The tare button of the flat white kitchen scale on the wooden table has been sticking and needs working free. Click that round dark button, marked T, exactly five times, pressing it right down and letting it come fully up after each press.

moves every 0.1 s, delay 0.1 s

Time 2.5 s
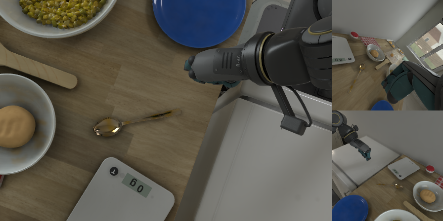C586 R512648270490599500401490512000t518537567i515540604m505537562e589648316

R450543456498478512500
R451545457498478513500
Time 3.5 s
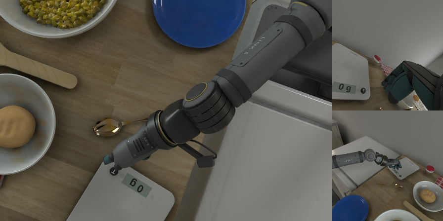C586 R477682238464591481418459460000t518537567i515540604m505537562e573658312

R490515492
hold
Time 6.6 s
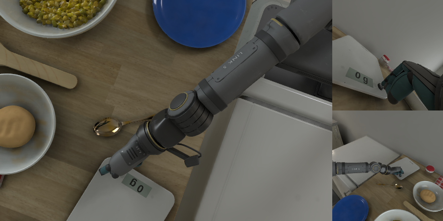C586 R473699233460588475425453454000t518537567i515540604m505537562e570662310

R500510501
R500515501
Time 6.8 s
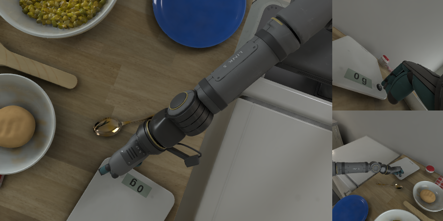C586 R473699233460588475425453454000t518537567i515540604m505537562e570662310

R500513501
hold
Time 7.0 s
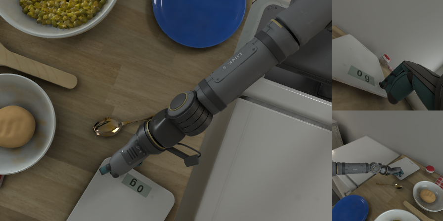C586 R473701233460588475425452454000t518537567i515540604m505537562e570662309

R500500501
R499493501
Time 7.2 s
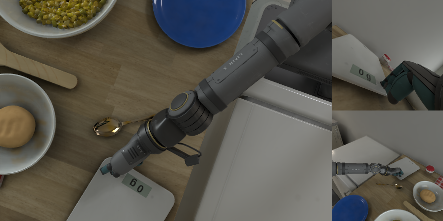C586 R473702233459588474426452454000t518537567i514540605m505537562e571662309

R499488501
R500485501
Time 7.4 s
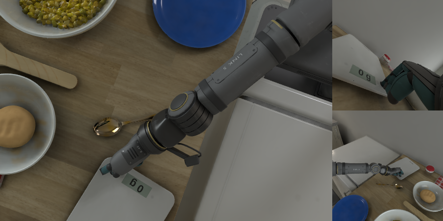C586 R473701233460588475425452454000t518537567i514540604m505537562e571662309

R500491501
R500501501
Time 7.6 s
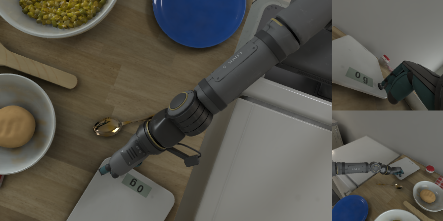C586 R473699233460588475425453454000t518537567i515540604m505537562e570662310

R500510501
R500515501
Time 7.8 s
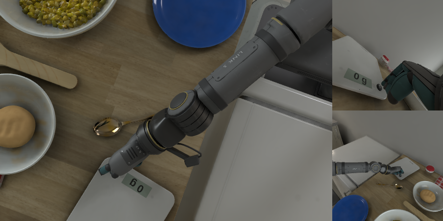C586 R473699233460588475425453454000t518537567i515540604m505537562e570662310

R500513501
R500508501
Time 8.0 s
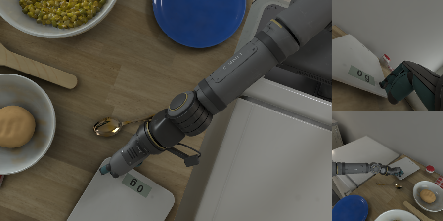C586 R473701233460588475425452454000t518537567i515540604m505537562e570662309

R500500501
R499493501i500501500
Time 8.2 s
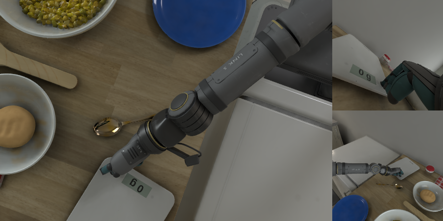C586 R473702233459588474426452454000t518537567i514540605m505537562e571662309

R499488501
R500485502
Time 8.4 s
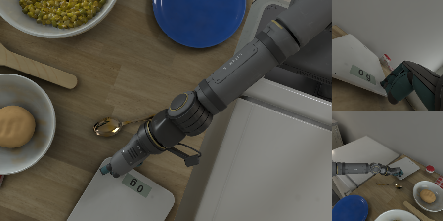C586 R473701233460588475425452454000t518537567i515540604m505537562e571662309

R500491502
R500501501i500502501
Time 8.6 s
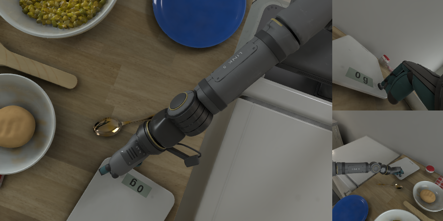C586 R473699233460588475425453454000t518537567i515539604m505537562e570662310

R500510501i500501501
R500515500
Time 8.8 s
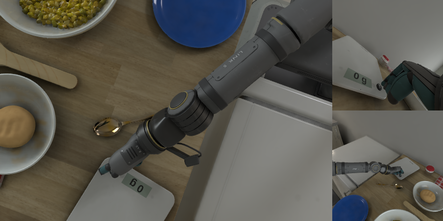C586 R473699234460588475425452454000t518537567i515539604m505537562e570662310

R500513501
hold
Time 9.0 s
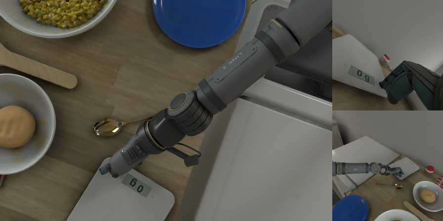C586 R473701233460588475425452454000t518537567i515540604m505537562e571662309

R500500501i500499500
R499494501
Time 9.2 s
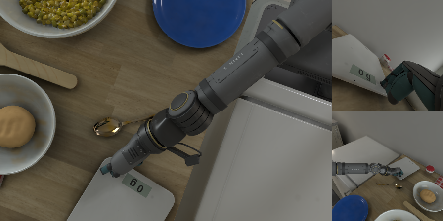C586 R473701233459588474426452454000t518537567i515541605m505537562e571662309

R499488501
R499485501i499500500
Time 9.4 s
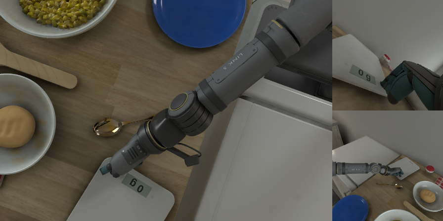C586 R473701233460588475425452454000t518537567i515540604m505537562e571662309

R500492501
R500502501i500501500
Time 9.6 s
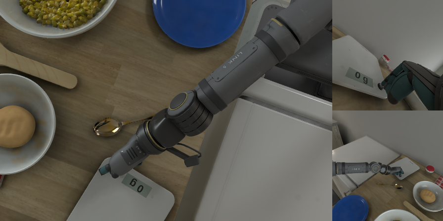C586 R473699233460588475425453454000t518537567i515540604m505537562e570662309

R500511501
R500515501
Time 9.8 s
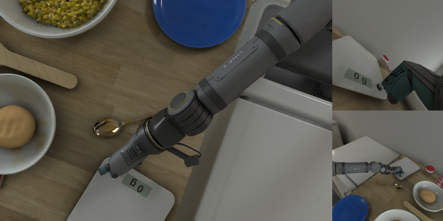C586 R473699233460588475425453454000t518537567i515540604m505537562e570662310

R500512502i500500501
Ri500499500
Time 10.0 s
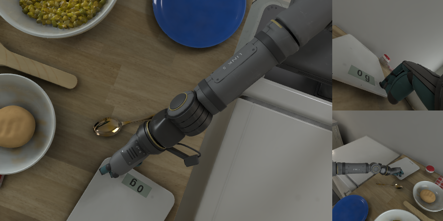C586 R473701233460588475425452454000t518537567i515540604m505537562e570662309

Ri500499500
Ri500499500
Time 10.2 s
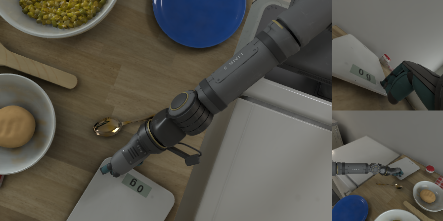C586 R473701234459588474426452454000t518537567i514541605m505537562e571662309

R499505501
hold
R499503501
R499495501
R499485501
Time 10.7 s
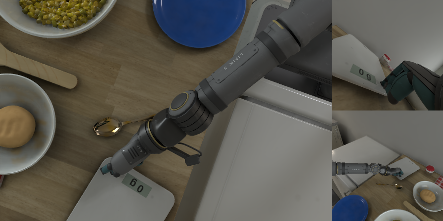C586 R473702234459588474426452454000t518537567i514541605m505537562e571662309

R502471503
R508459506
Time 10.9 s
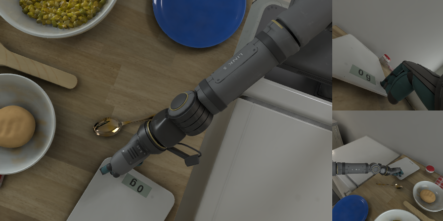C586 R473701233460588475425452454000t518537567i515540604m505537562e571662309

R517451511
R525450516
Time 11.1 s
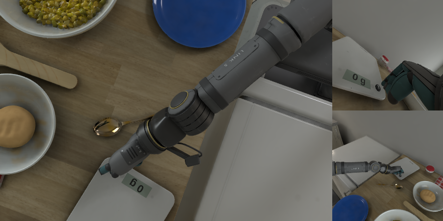C586 R474696234460588475425453454000t518537567i515539604m505537562e571661310

R532456520
R533465521
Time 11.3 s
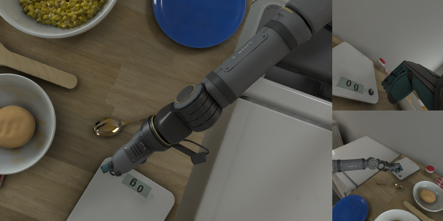C586 R477688236460588475425452454000t518537567i515539604m505537562e574658313

R526478516
R515488510
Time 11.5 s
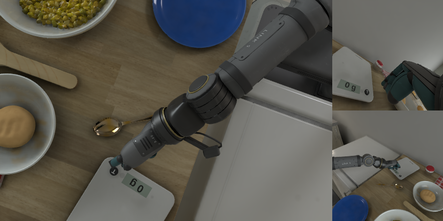C586 R482682239459588475425452454000t518537567i515539604m505537562e578653316

R506495505500500500500
R502498502
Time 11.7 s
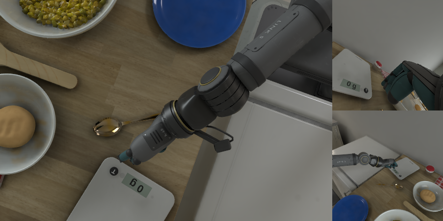C586 R485680241459588475425452454000t518537567i515539604m505537562e582650319

hold
hold
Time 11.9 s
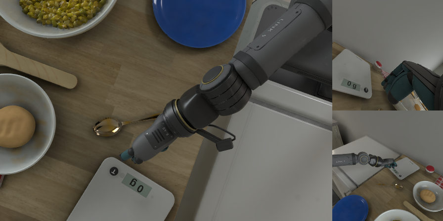C586 R485679241459588475425452454000t518537567i515539604m505537562e582650319

hold
hold
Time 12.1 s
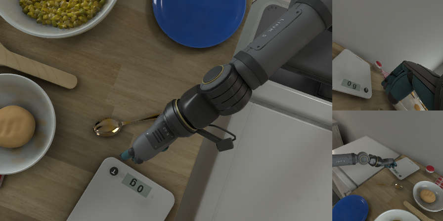C586 R485679241459588475425452454000t518537567i515539604m505537562e582650319

hold
hold
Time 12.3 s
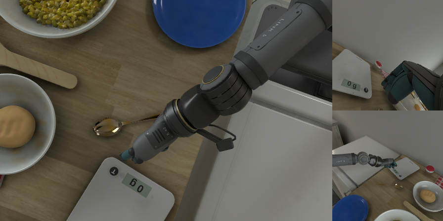C586 R485679241459588475425452454000t518537567i515539604m505537562e582650319

hold
hold
